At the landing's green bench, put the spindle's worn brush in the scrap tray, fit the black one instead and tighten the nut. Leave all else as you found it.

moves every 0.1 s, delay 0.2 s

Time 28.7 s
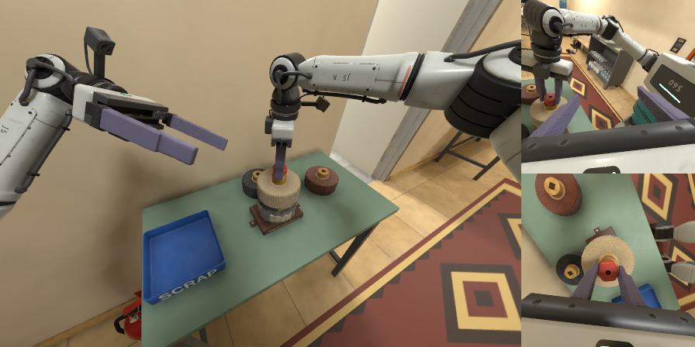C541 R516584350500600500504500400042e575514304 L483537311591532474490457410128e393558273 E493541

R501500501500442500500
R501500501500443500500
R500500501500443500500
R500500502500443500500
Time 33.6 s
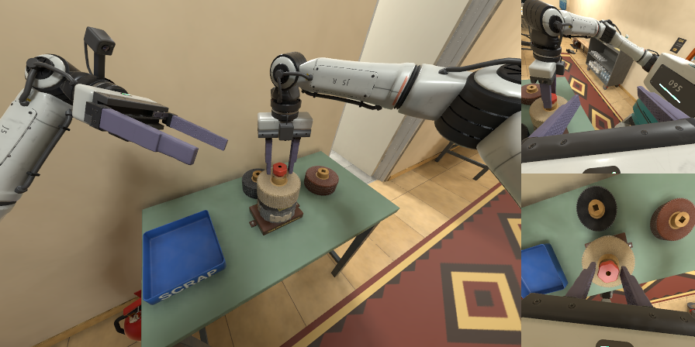C541 R517584350500600500598500482054e576517305 L483537311591532474490457410128e393558273 E493541

R500500500500557500500
R500500500500557500500e498492498
R500500500500557500500
R500500500499557500500
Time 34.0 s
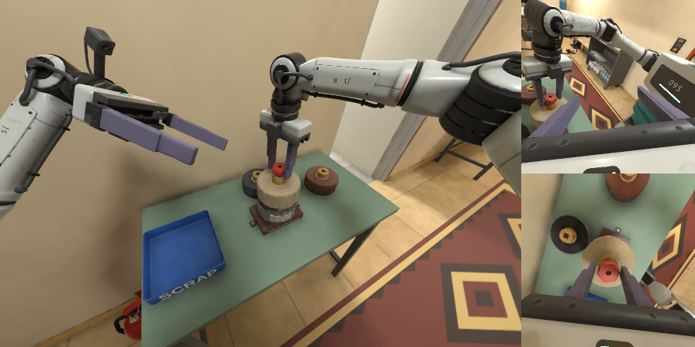C541 R517584350500600501550501413054e576515304 L483537311591532474490457410128e393558273 E493541

R500500500499553500460
R500500500500533500460
R500500500500511500460
R501500500500502500460
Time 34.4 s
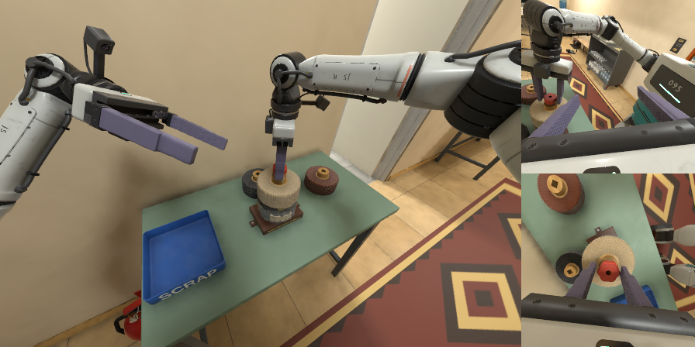C541 R516583351500600500472500404054e575513303 L483537311591532474490457410128e393557273 E493541

R501500500500500500490
R501500500500500500490
R501500500500496500490
R501499500500475500500
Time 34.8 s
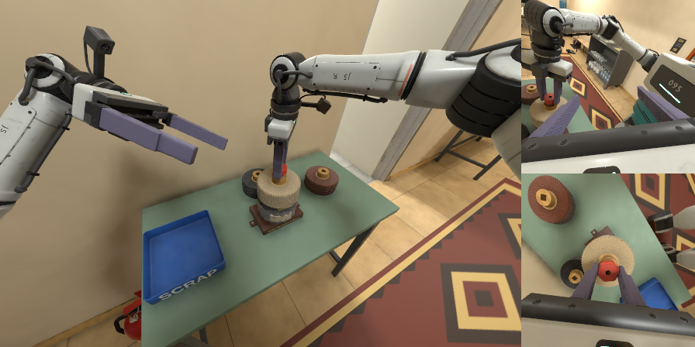C541 R516583350500600500468500405042e575513303 L483537311591532474490457410128e393557273 E493541

R501499500500454500500
R501499501500445500500
R501499501500443500500
R501499501500442500500
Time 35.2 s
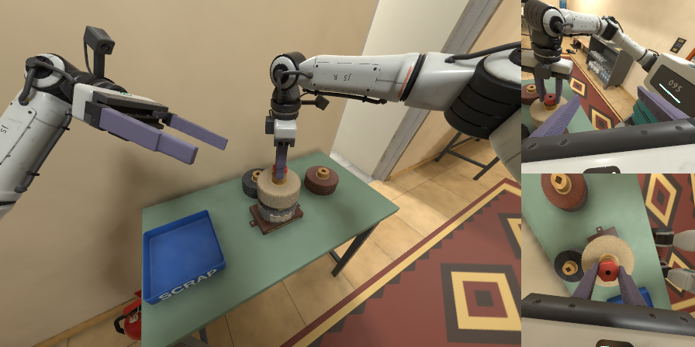C541 R516583350500600500504500400042e576514304 L483537311591532474490457410128e393557273 E493541

R501499501500442500500
R500499501500443500500
R500499502500443500500e500501500
R500499502500442500500
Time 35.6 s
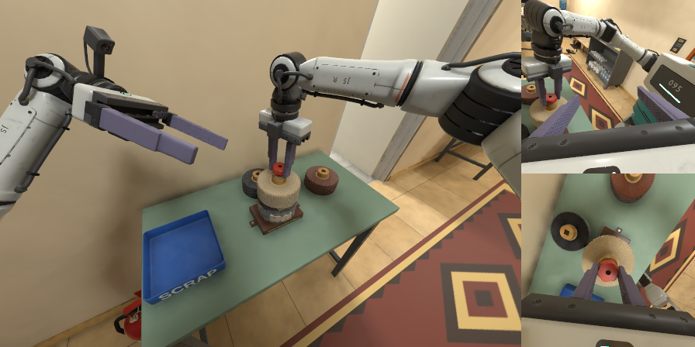C541 R516583350500600500585500447042e576517305 L483537311591532474490457410128e393557273 E493541

R500499502500442500500
R500499502500443500500
R499499502500443501500
R499499502500442501500
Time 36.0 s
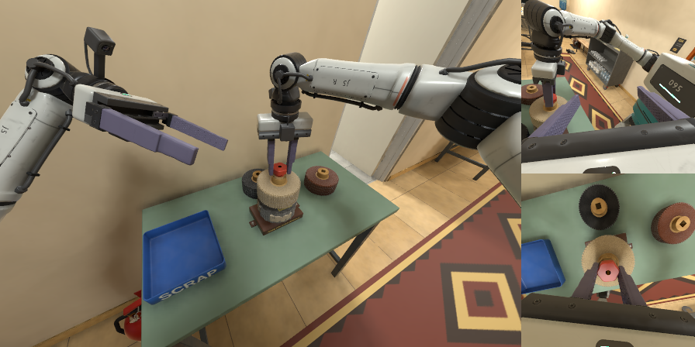C541 R517584350500600500595500531042e576519305 L483537311591532474490457410128e393558273 E493541

R499499501500442501500
R499499501500442501500
R499499501500442501500
R498499501500443501500
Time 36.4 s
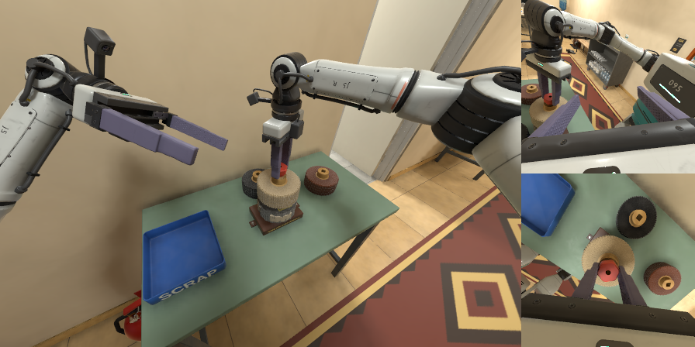C541 R517583350500600500537500593042e577521305 L483537311591532474490457410128e393558273 E493541

R498499501500443500500
R498500500500443500500
R499500500499443500500e498499500
R499500500499442500500
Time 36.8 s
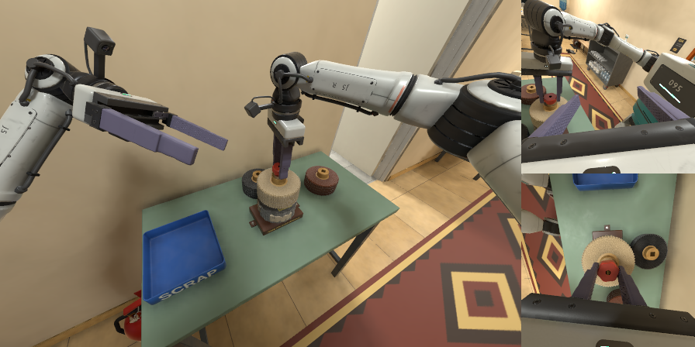C541 R517583350500600500462500593042e577522306 L483537311591532474490457410128e393558273 E493541

R499500500499442500500
R499500500499443500500
R499500499499447500500
R500500499500467500500
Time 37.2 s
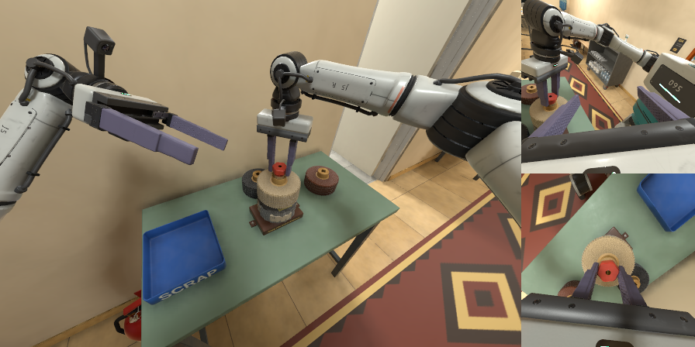C541 R517583351500600500402500520042e576523306 L483537311591532474490457410128e393557273 E493541

R500500499500488500500
hold
hold
R500500500499500500512
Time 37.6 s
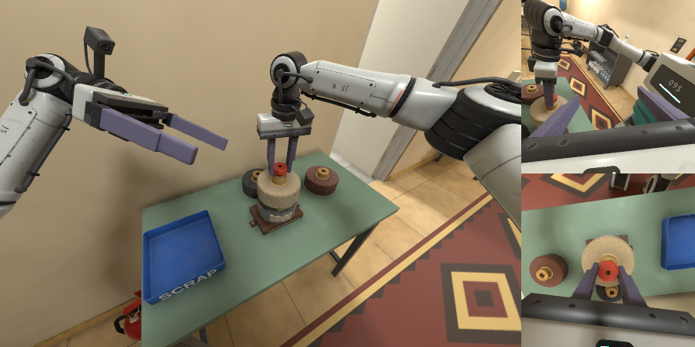C541 R517583350500600500402500480042e577524306 L483537311591532474490457410128e393557273 E493541

hold
hold
hold
R500500499500504500500
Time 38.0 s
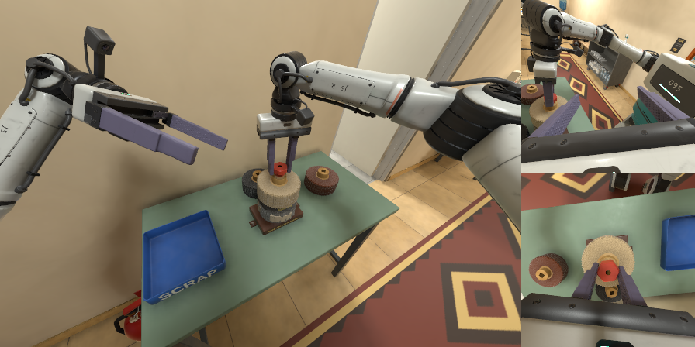C541 R517583351500600500402500480051e576524306 L483537311591532474490457410128e393557273 E493541

R500500499500524500500
R500499500500546500500
R500500501500556500500
R500500500500557500500
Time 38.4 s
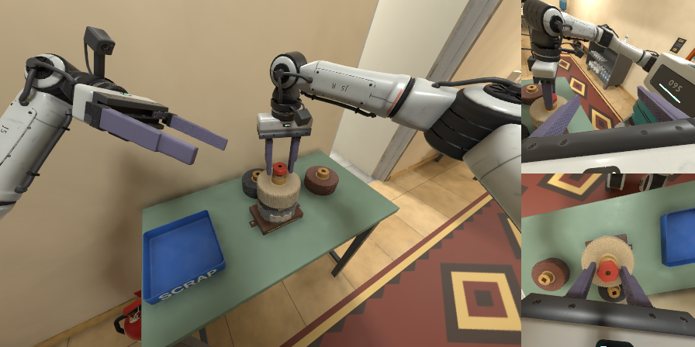C541 R517583350500600500400500505054e577523306 L483537311591532474490457410128e393557273 E493541

R500500500500557500500
R500500500500557500500e500493499
R500500500500557500500
R500499500500557500500
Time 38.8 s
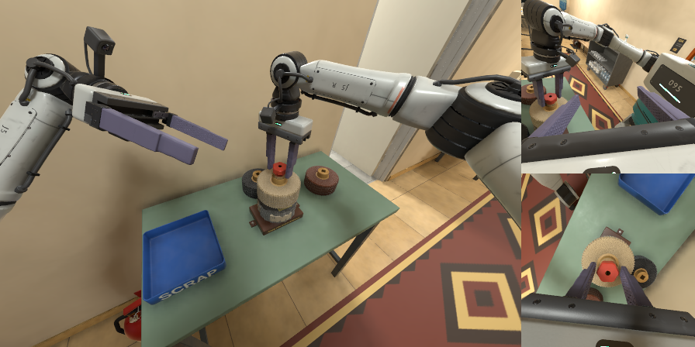C541 R517583350500600500439500580054e577522305 L483537311591532474490457410128e393557273 E493541

R500500500500557500500
R500500500500557500500
R500500500500557500500
R500500500500557500500
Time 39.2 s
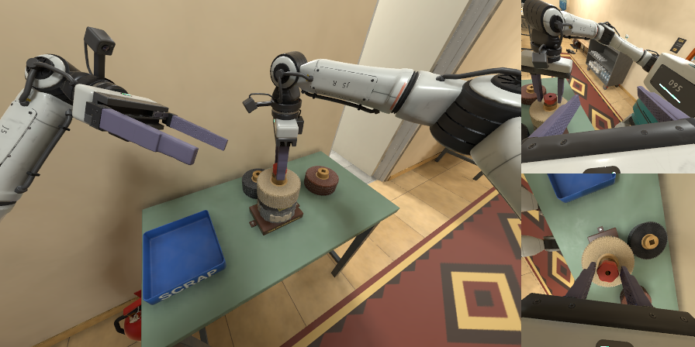C541 R517583350500600500511500599054e577521305 L483537311591532474490457410128e393558273 E493541

R500500500500557500500
R500500500500557500500
R500500500500558500500
R500500500500558500500e500493498
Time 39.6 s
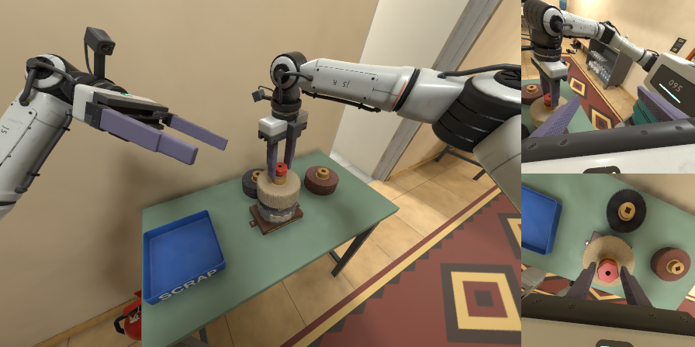C541 R517583350500600500583500556054e577520305 L483537311591532474490457410128e393558273 E493541

R500500500500557500500
R499499500500557500500
R500500500500557500500
R500500501500557500500
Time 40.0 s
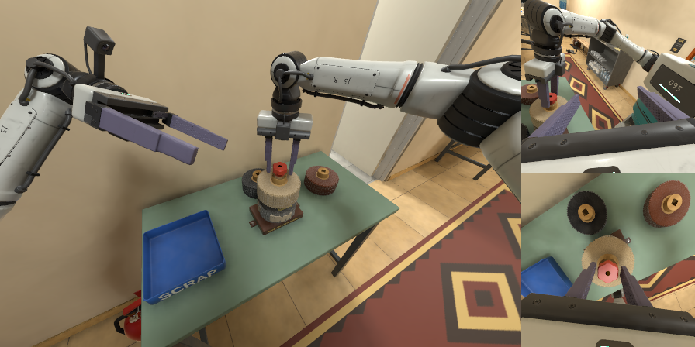C541 R517583350500600500596500471054e576517304 L483537311591532474490457410128e393557273 E493541

R500500500500557500500
R500500500500557500500
R500500500500557500500
R500500500499553500460e497492498
